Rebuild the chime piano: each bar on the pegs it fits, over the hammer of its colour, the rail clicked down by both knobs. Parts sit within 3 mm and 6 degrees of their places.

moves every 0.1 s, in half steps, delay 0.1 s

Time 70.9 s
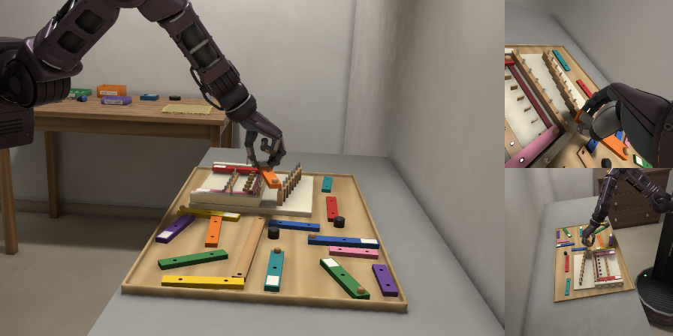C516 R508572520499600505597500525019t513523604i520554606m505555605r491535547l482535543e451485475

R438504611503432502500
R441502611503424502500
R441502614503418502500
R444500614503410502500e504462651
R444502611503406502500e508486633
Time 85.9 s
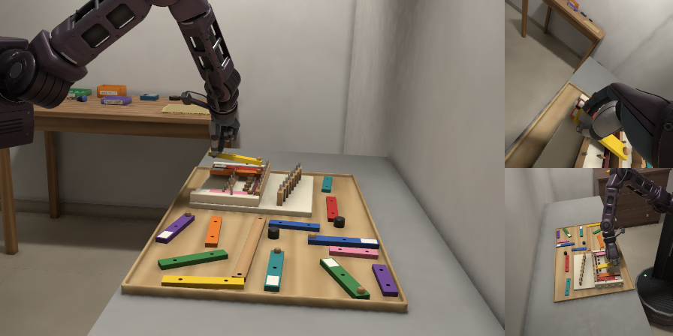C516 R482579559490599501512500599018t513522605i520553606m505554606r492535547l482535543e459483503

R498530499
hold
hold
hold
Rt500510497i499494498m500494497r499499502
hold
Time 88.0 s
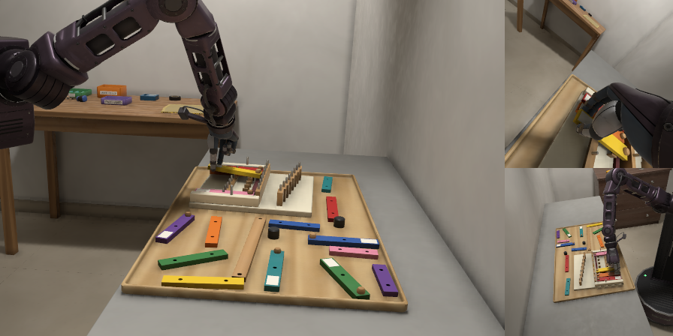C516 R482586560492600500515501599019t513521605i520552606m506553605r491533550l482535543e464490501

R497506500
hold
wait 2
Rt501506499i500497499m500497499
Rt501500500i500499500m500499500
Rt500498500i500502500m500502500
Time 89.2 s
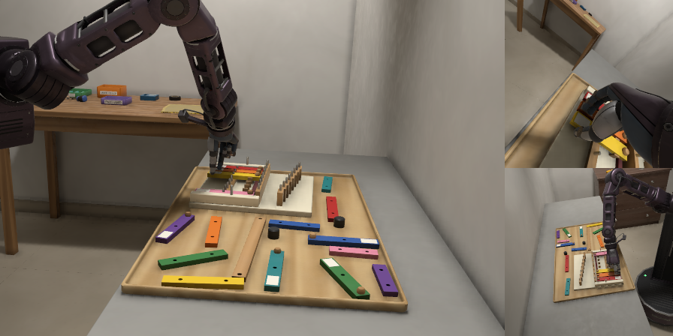C516 R482588560492600501515501599033t513515605i520561606m506561605r491533551l482534544e465492500

Rr500500502
Rl500499503
R498484499r500500502l500499502
R498454499l500500502
R498438499
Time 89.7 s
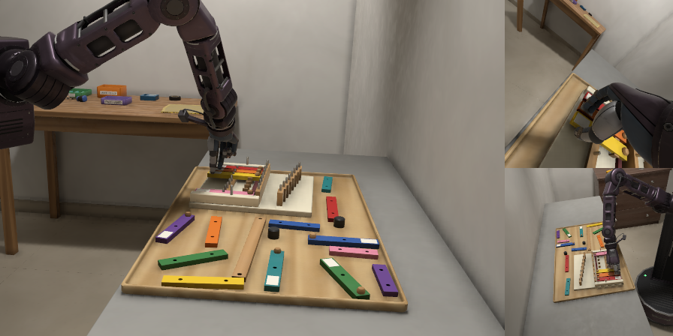C516 R482587560492600501515501599034t513516604i520562606m506562605r491533554l482533549e464491500

R501446496500502500500
R513466474500508500500
R531484441498518499500
R545496411500526497500
R552500391500530497500
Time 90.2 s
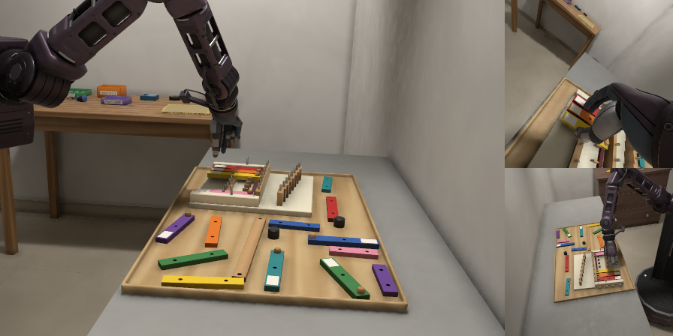C516 R485576554492600501520501598034t513516604i520562606m506562605r491533555l482533550e457482499

R557500382500532497500
R559498379497534498500
R560500382497536498500
R560500382497536498500
R561500380497536498500
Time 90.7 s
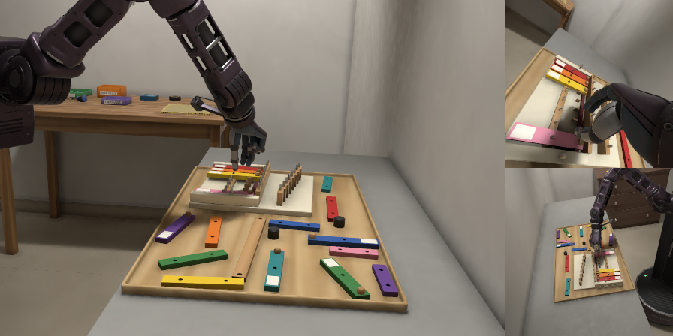C516 R499576526495600503547500588034t513516604i520562606m506562605r491533555l482533550e453482484

R561498380497534498500
R560498382497534498500
R561498380497534498500
R561500383497534498500
R561500383497534498500
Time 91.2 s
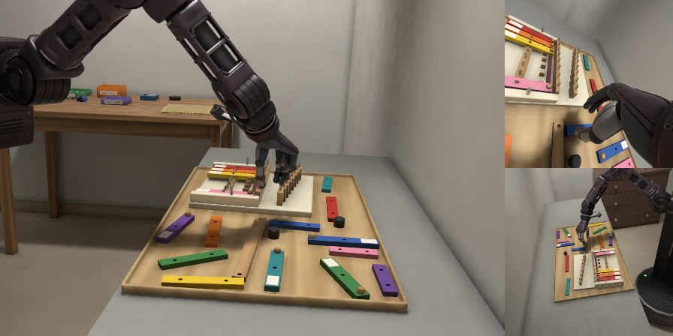C516 R513576498497600503569500572034t513516604i520562606m506562605r491533555l482533550e453486477

R560500382497534498500
R559498383497534498500
R560502384495534496500
R560508384495536496500
R553528400497530498500
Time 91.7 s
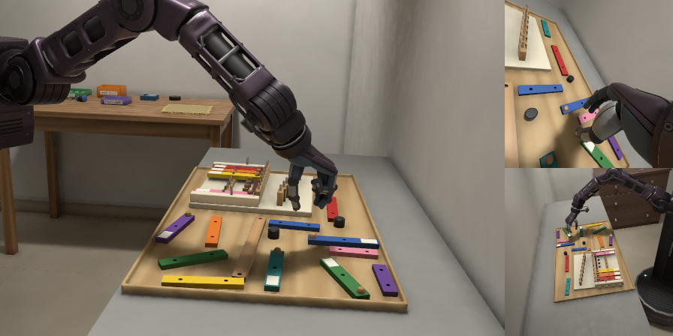C516 R528576468498600502587500549034t513516604i520562606m506562605r491533555l482533550e459497473

R538556426497522498500
R523570457497514498500
R509562482
R502540497
R499518502
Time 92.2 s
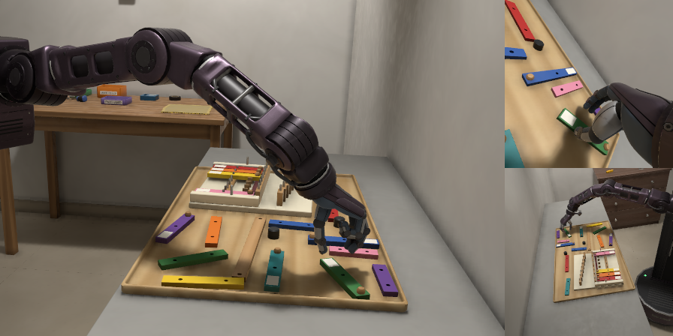C516 R539589448500600500595500531034t513516604i520562606m506562605r491533555l482533550e465517469

hold
R498500503500500500500
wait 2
R496500502
R495502503
R495508503
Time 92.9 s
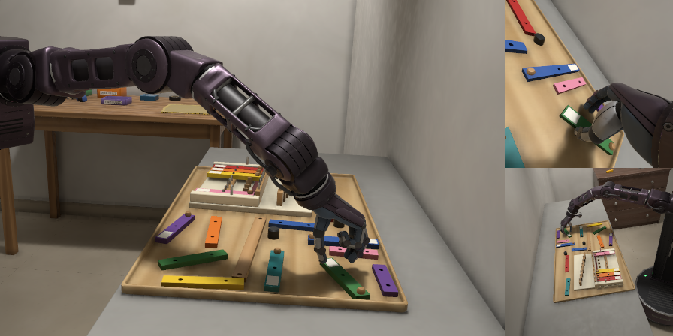C516 R539591448500600500595500531034t513516604i520562606m506562605r491533555l482533550e465519469

R498514503
R498520503
R499520502
R497514500
hold
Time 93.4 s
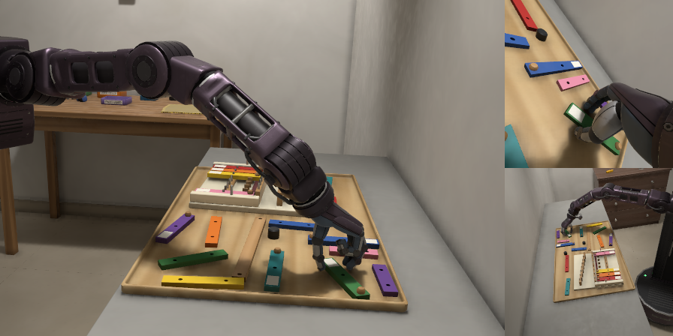C516 R539595448500600500595500531034t513516604i520562606m506562605r491533555l482533550e465522468

hold
hold
hold
R498500503
R496500505i501500499
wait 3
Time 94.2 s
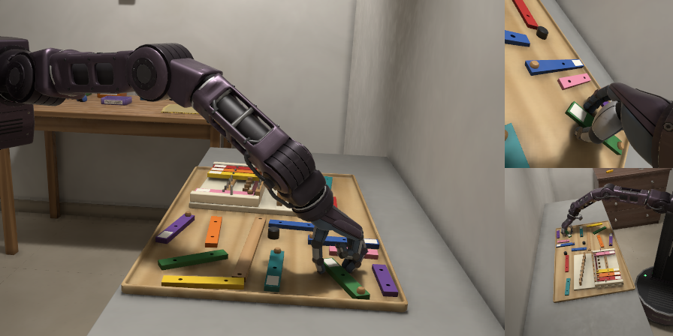C516 R539596448500600500595500531034t513516604i520562605m506563605r491533555l482533550e465522468

Rt499504500i500497500m500495500
hold
Rt500504500i499497501m500495500
Rt500504501i499497501m500494500
Rt500504500i500496500
Rt500504500i500494500m500494500
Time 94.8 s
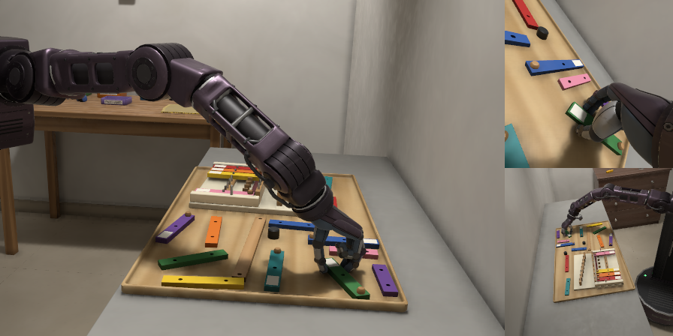C516 R539596448500600500595500531026t513520604i520559606m506558606r491533555l482533550e465522468

Rt500506500i500494500m500494500
Rt500501500i500495500m500499500
Rt500504499i500499499m500498499
Rt501509498i499497499m499496498r500501499l500500499
R498496503t501513496i499496498m499494497r500500497l501500498
R495472506
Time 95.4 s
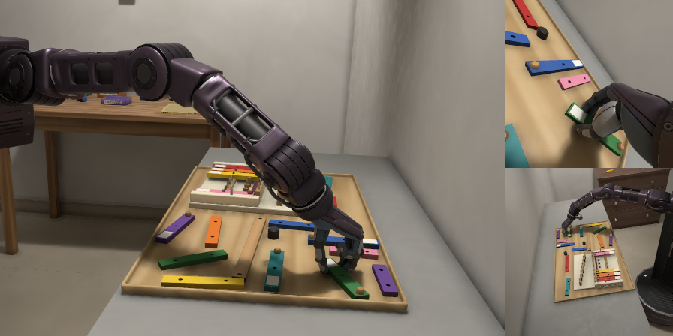C516 R539596448500600500595500531020t513521605i520554606m506554606r491533555l482533550e465522468

R493442515500496500500t501512497i499494499m500493498r500500498l501500498
R477414543502486501500r500500498l500500498
R462404572502478501500r500500498
R449418595503472500500
R443444608503466502500i500494498r500500498l500500498
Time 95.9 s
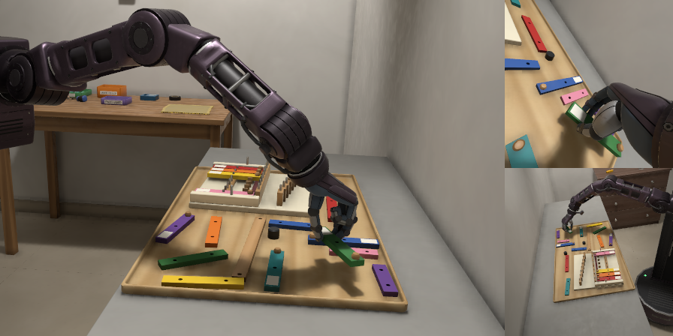C516 R536584454500600500593500536019t513523605i520554606m505554606r492534552l482533547e463506472

R442472612503464502500
R442490612503464502500
R441498614503464502500r500501498l501501498
R441500614503464502500e484474508
R441500617503462502500e487480510
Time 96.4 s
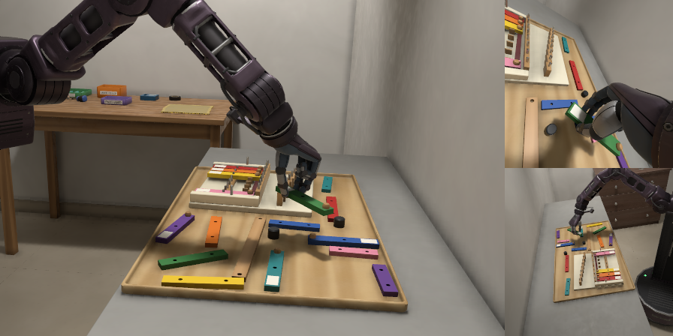C516 R521574483498600502578500563019t513522605i520553605m505553606r492534549l482533545e455488477

R441500614505462504500e493484515
R441500614503464505500r500501499l499501499e498484522
R441500614502464504500
R443500615502464504500
R443500615503464502500
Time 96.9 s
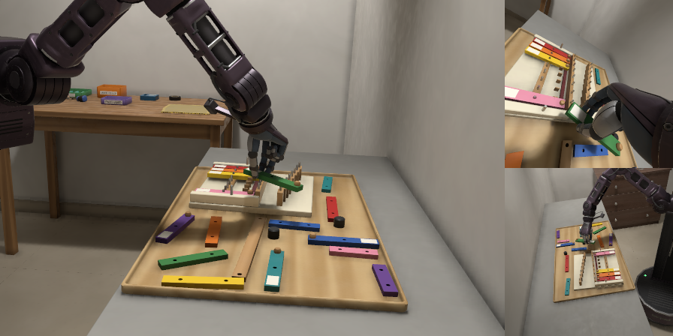C516 R506574511495600503554500584018t513522605i520553605m506553606r492535547l482535543e453483481

R442500612503464502500
R441498611503466502500
R441498611502466504500
R445500606502466504500
R457500584500474503500
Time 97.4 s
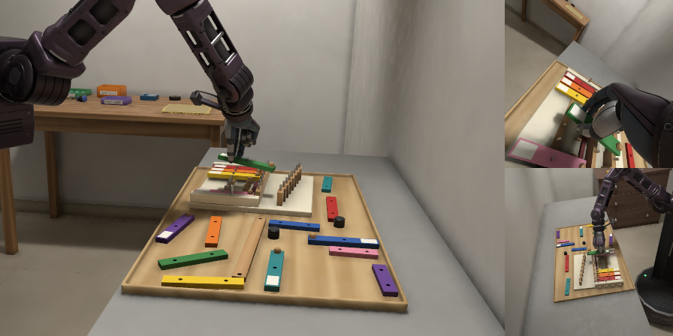C516 R493574536492600502529500596018t513522605i520553605m506553606r492535547l481535543e455481492

R470502558502482501500
R484518530
R494536511
R499548502
R500546500
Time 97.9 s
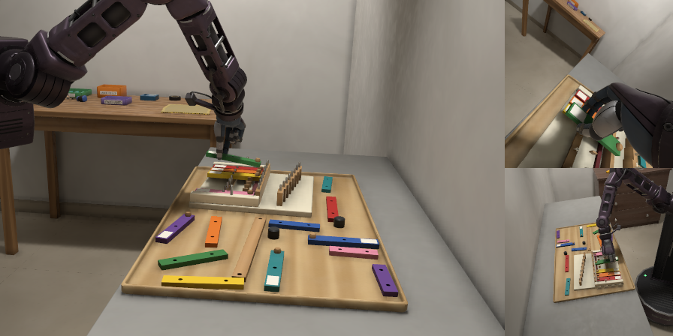C516 R485578552490600501512500599018t513522605i520553605m506553606r492535547l481535543e459484499

R500528500
R498510499
hold
hold
hold
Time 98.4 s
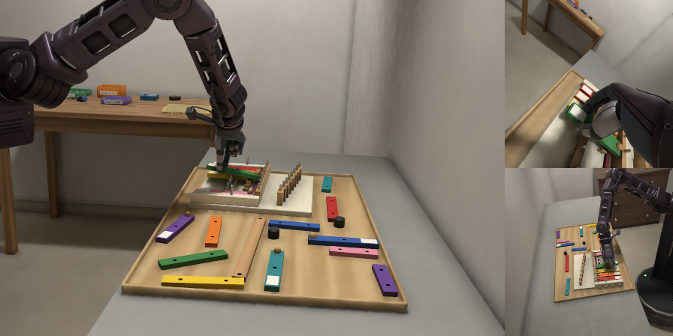C516 R486584552490600501512500599018t513522605i520553605m506553606r492535547l481535543e463489497

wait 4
R500500500r499499502
hold
hold
Rr500499502
R497498500
hold
hold
hold
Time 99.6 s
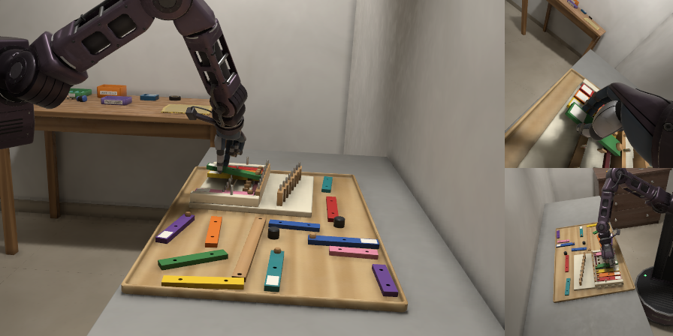C516 R486584552490600501512500599018t513522605i520553605m506553606r491533550l481535543e463489497

hold
R496500502501500496500
R493502502502500491500
R492504501e501504493
R496506499501498496500e502504501
R497510500
R499510502
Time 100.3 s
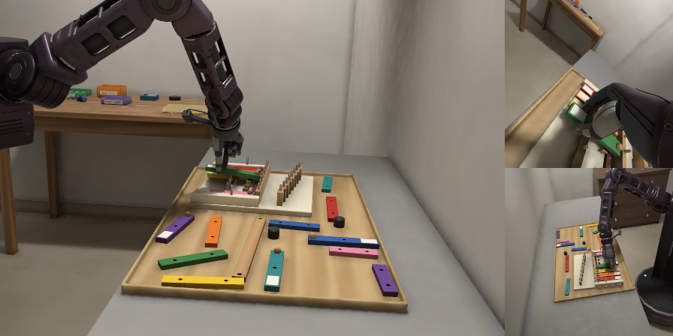C516 R485585552494600502512498599018t513522605i520553605m506553606r491533550l481535543e463490495

R499510502
R497508500
hold
hold
hold
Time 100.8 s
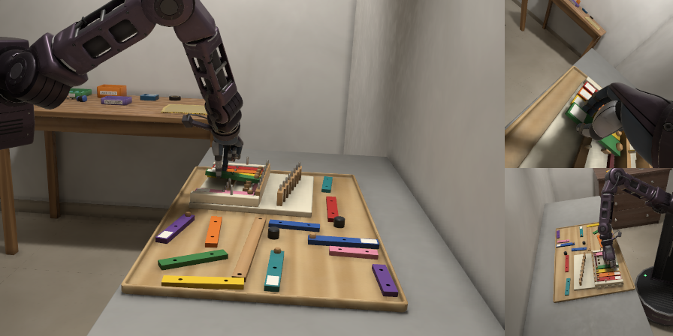C516 R485588552495600502512498599018t513522605i520553605m506553606r491533550l481535543e464492495

R500500500t500506499i500497499m500497499
Rt500499500i500499500m500499500
Rt500498500i500502500m500502500
Rt500496500i500505500m500504500
Rt500494500i500509500m500510500r500500501l500500501
Rt500495500m500509500r500500502l501498503
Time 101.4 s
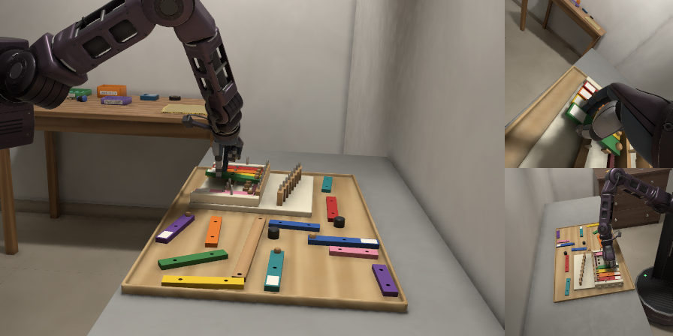C516 R485588552495600502512498599023t512519605i520555605m506555606r491533550l481535543e464492495

Rt500498500i499504500m500508500l500499503
Rm499504499r500500502l501498505
Rt500501500m500501499
Rm500499500r500500502l501499503
R497482500m500498500
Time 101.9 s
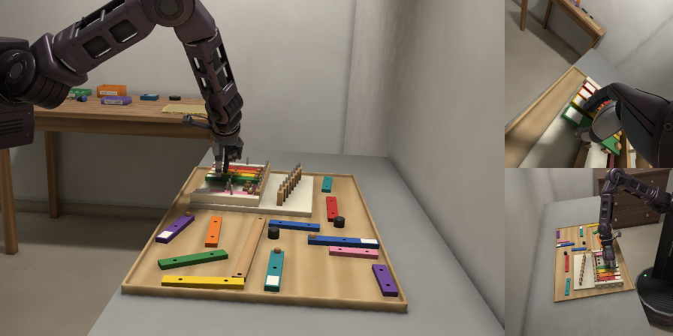C516 R485588552495600502512498599035t512516605i520562606m505564605r491533553l482533548e464492495

R497454500r500500502l500500501
R498440499500502500500l500500501
R499446494500504500500r500501501
R505466474500512500500
R514484440498524499500
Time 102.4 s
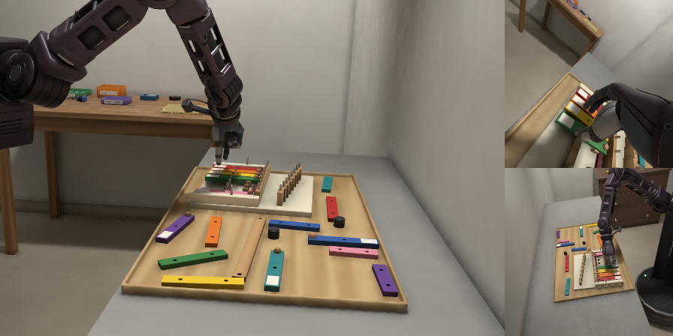C516 R485578551495600502513498599034t512516605i520562606m505563605r491533555l482532550e458484497

R523496409498536499500
R525498390498542499500
R527500381498546499500
R527500379498548499500
R528500377497550498500
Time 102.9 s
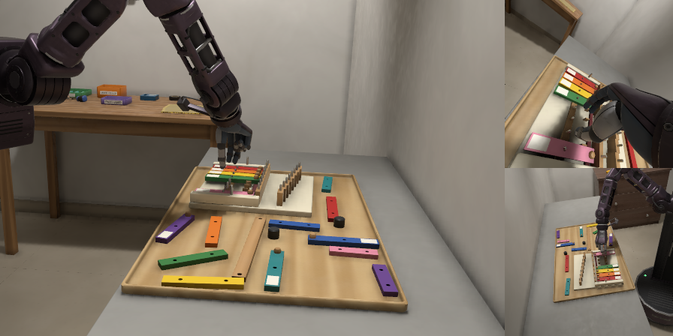C516 R491576530496600504541498591034t512516605i520562606m505563605r491534555l482533550e451481481

R531500377496550499500
R529498378496548499500
R531498379496548499500
R529498378497550498500
R531500379496548499500
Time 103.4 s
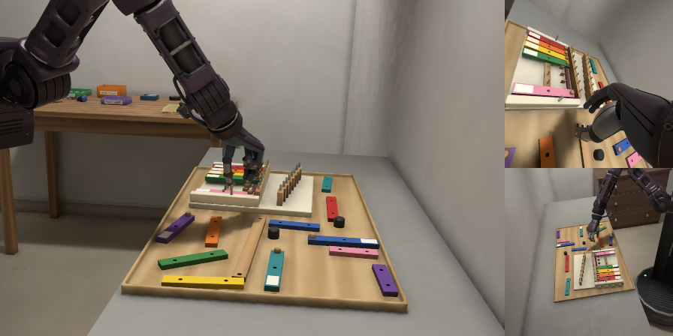C516 R498576499498600503575499566034t512516605i520562606m505563605r491534555l482533550e442481469

R529500378496548499500
R531498379496548499500
R531498379497550500500
R531498379497550500500
R530502384496548499500
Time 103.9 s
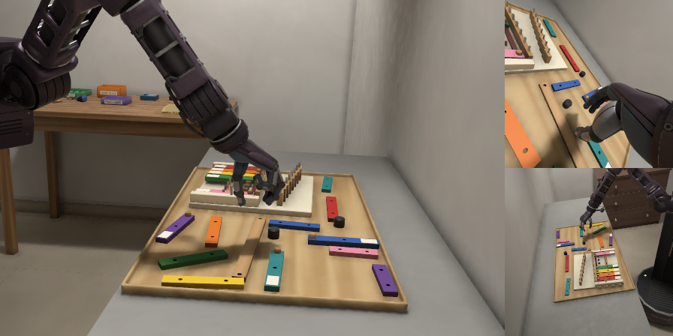C516 R506576468500600502596500529034t512516605i520562606m505563605r491534555l482533550e441483465

R530508384496548499500
R527528397497542500500
R519556424497532500500
R512570456498518499500
R505562484
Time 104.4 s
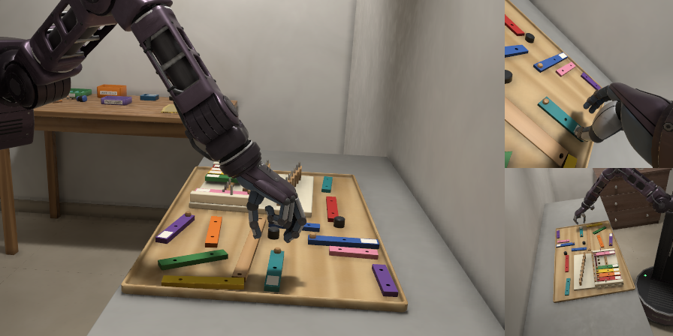C516 R513582441499600501600501492034t512516605i520562606m505563605r491534555l482533550e448491464

R501540498
hold
R499504504
hold
hold
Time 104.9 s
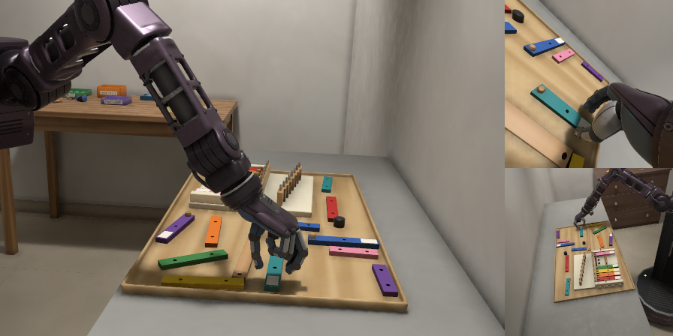C516 R513591438500600501599500489034t512516605i520562606m505563605r491534555l482533550e449499458

R499508504
R499518504497500500500
R499524502
R499522502
R499514502
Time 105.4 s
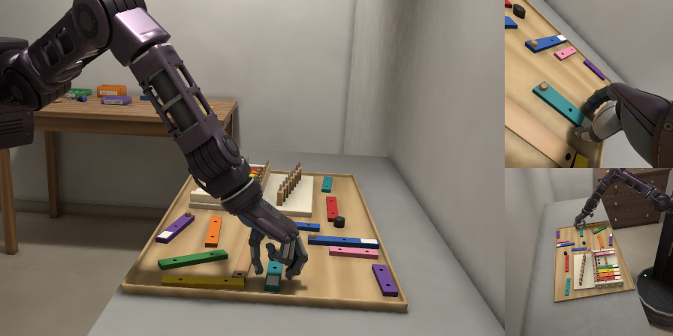C516 R514594439500600500599500489034t512516605i520562606m505563605r491534555l482533550e448501456

hold
hold
hold
Rt500506500i500495500m500495500
hold
Ri500494500m500495500
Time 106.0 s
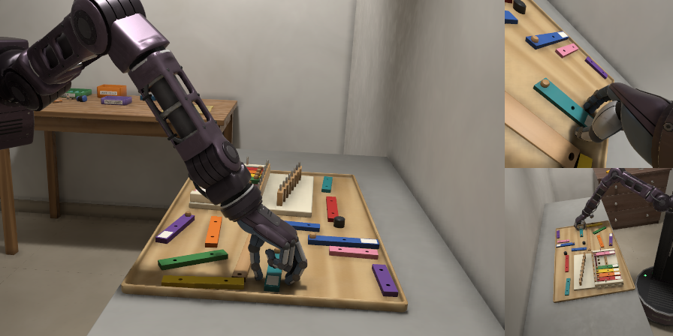C516 R513596439500600499599500489033t513516605i520562606m505562605r491534555l482533550e448503455

R500500503t500507499i500494500m500495500
Rt500507499i500494500m500495500
Rt500507499i500494499m500495500
Rt500501500i500499500m500497500
Rt501505499i500497499m500499499
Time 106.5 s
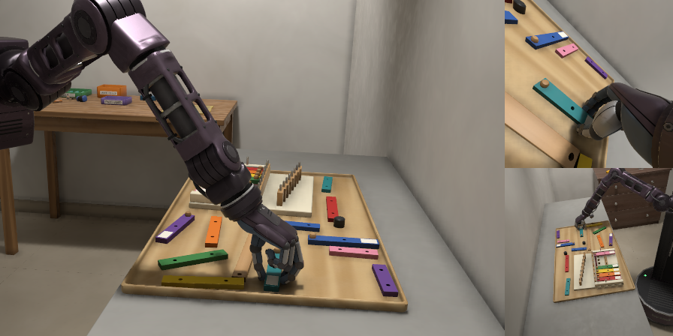C516 R514596439500600499599500489020t512521605i520554606m505554605r491534555l482533550e448503455

Rt501510497i499495498m500497498r500500498l500501498
Rt501512497i499494498m500496498l501500498
R499482502t501512497i499493498m500495498r500500498l501500498
R499450502r500500498l501501498
R499424502r500500498l501500498
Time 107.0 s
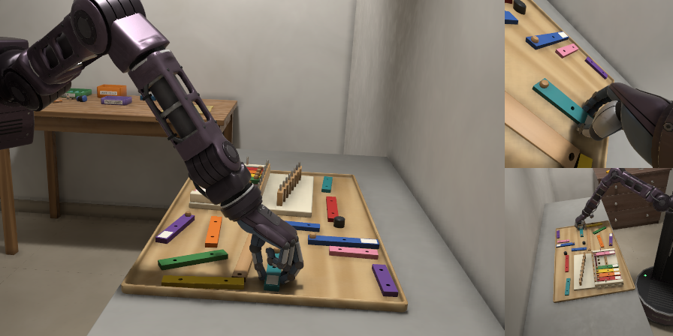C516 R513595439500600500599500489019t512522604i520554605m505554605r491534553l482533548e448502456

R498416506r500500498l500500498
R499416504
R500416503r500500498l500500498
R500434503
R498464503
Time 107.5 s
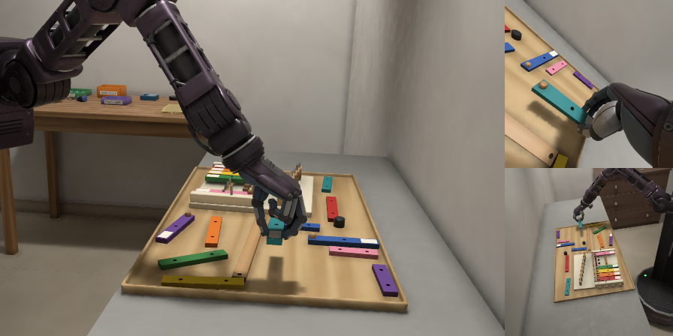C516 R513577439500600499599500489019t512522604i520553605m505554605r492534551l482533546e449488469

Rr500501498l500501499
hold
hold
B500500501
Rt502512497r500501499l500501499 B502496510
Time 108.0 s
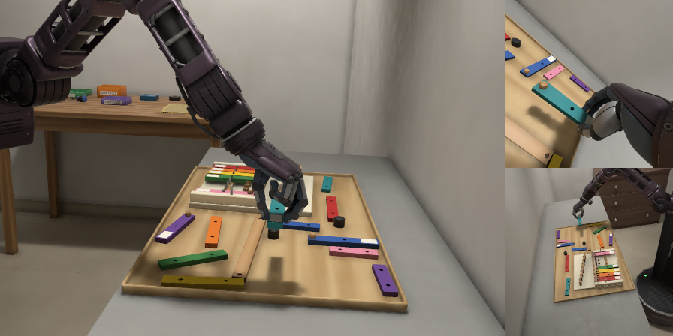C516 R513571439500600499599500489019t512522604i520553605m505554605r492535548l482534544e449485472

B506488527
B510481545
B513476556
B514474561
B513476557
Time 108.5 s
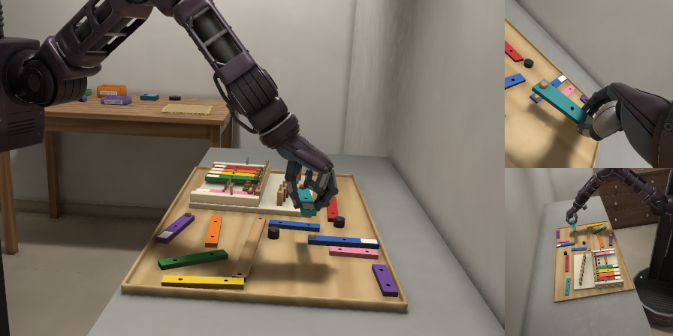C516 R530571458500600500600500501019t513522604i520553605m505554605r492535548l482535543e462486483

B511481547
B507488529
B503495512
hold
hold
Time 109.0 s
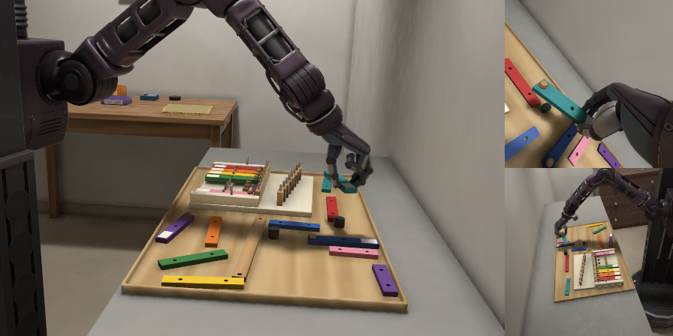C516 R547571484500600499599500516019t513522604i520553605m505554605r492535548l482535543e475485498

hold
hold
hold
hold
R495498503500502500500
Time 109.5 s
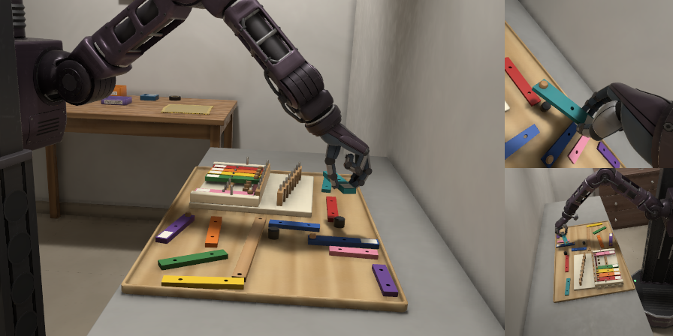C516 R546571483500600499599500515019t513522604i520553605m505554605r492535548l482535543e475485497

R485500516500512500500
R470500532498526499500
R444502558498548499500
R420504579497566500500e447464464
R407502590496574502500e462474480
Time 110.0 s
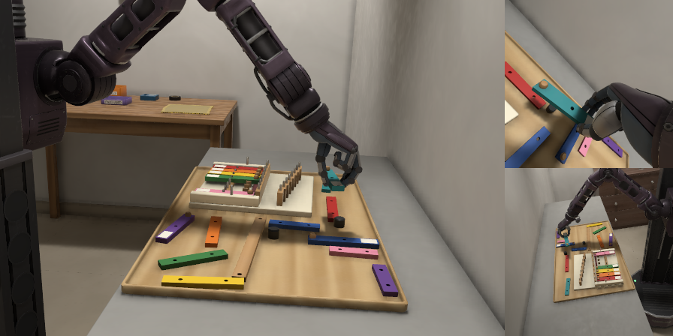C516 R541571489501600499600499497019t513522604i520553605m505554605r492535548l482535543e471480497

R408502591494576501500e490482523
R408506591496578502500e513498525
R407506592496580505500e531522512
R407504592496580505500e541528525
R408504591499578504500e541518565
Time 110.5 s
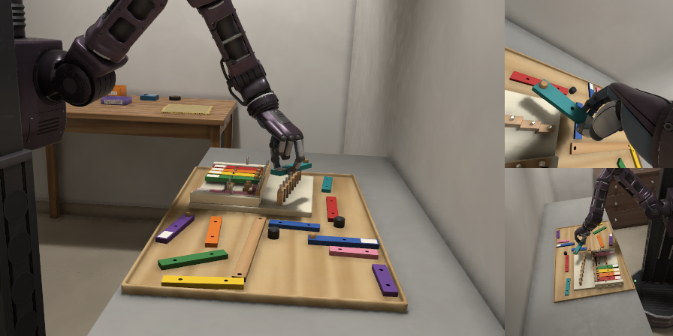C516 R520572509498600496581499442019t513522604i520553605m505554605r492535547l482535543e468478496

R408506591499578504500e533506594
R410506592499580504500e522500608
R410508592499580504500e516508599
R414508587501576506500e514514580
R430506570502560504500
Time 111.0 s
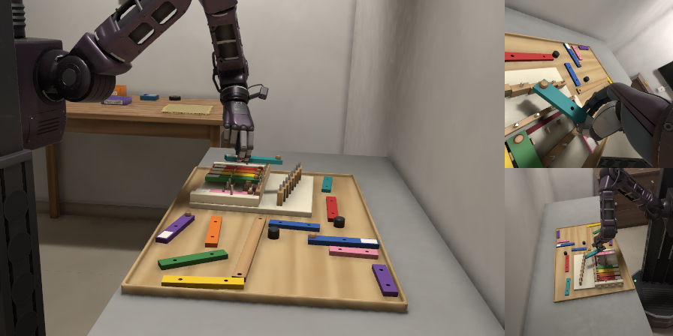C516 R497573531493600497527499404019t513522604i520553605m505554605r492535547l482535543e474479517

R452508549502542504500
R475524526502524501500
R493542509
R499552502
R500548500
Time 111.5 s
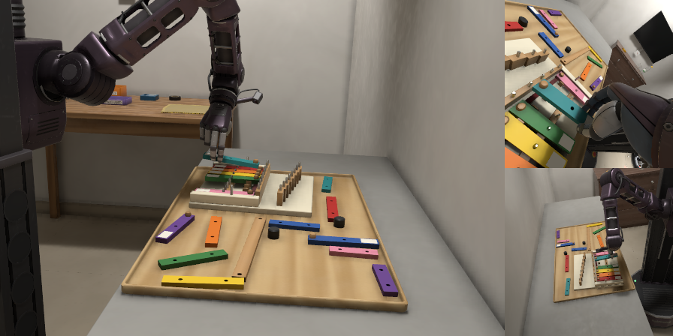C516 R484578544490600501488499401019t513522604i520553605m505554605r492535547l482535543e477484527

R499530502
hold
hold
R498500499
hold
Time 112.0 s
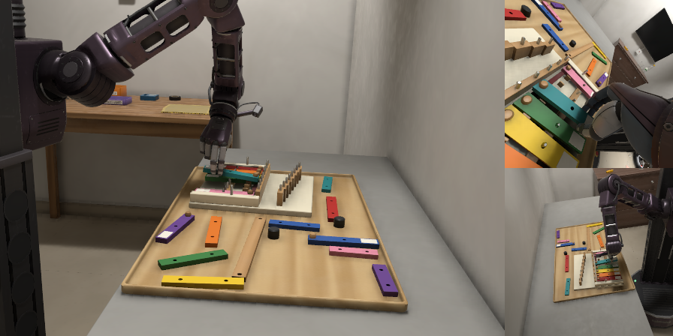C516 R484584545490600501488500401019t513522604i520553605m505554605r492535547l482535543e480488530

Ri499495499r499499502
hold
hold
Ri499494498r500499501
hold
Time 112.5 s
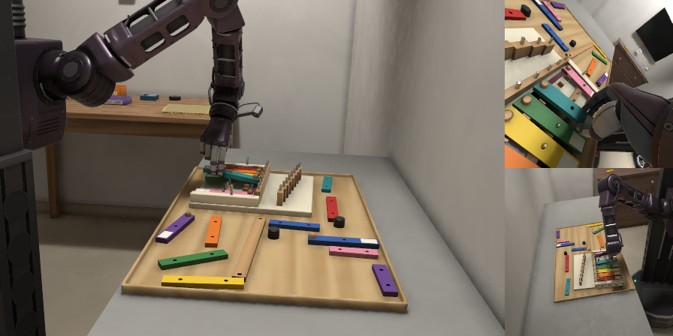C516 R484584544490600501488500401019t513523604i520554606m505554605r491534549l482535543e480488530

Rr500499501
hold
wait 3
R497504500500500497500
R496508499501500496500
R496510499
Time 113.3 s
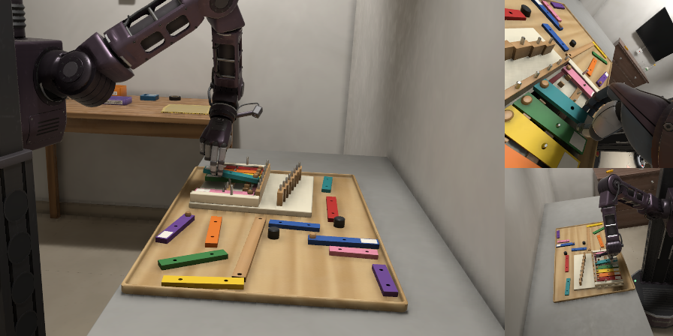C516 R484585544491600501488500401019t513523604i520554605m505554605r491533550l482535543e480488530

R498510499
R498510499498500499500
R500508500
R497504500
R497502500
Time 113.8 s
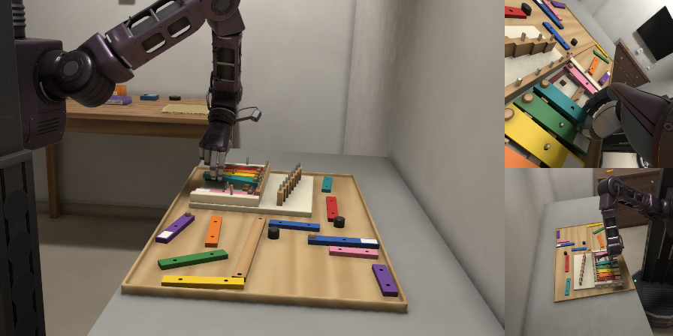C516 R484587544493600501488500401019t513523604i520554605m505554605r491533550l482535543e481489532

hold
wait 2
Rt501506499i500497499m500498499
Rt499500500i500499500m500499500
Rt500498500i500502500m500502500
Rt500496500i500504500m500504500
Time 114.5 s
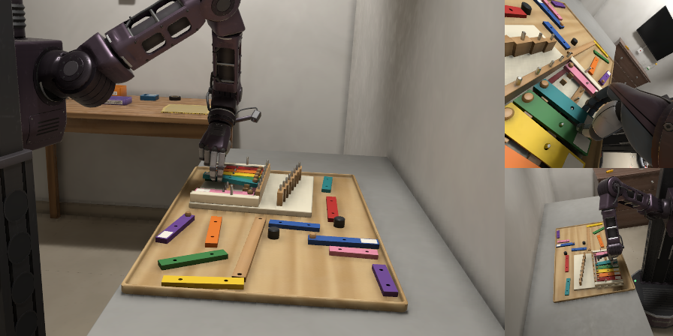C516 R484588544493600501488500401019t513522605i520554606m506554605r491533550l482535543e481489532

Rt500496500i500505500m500505500
hold
Rt500499500i500503500r500500501l500500501
Rm500501500r500500503l501498502
R497484500t500501500l501498505
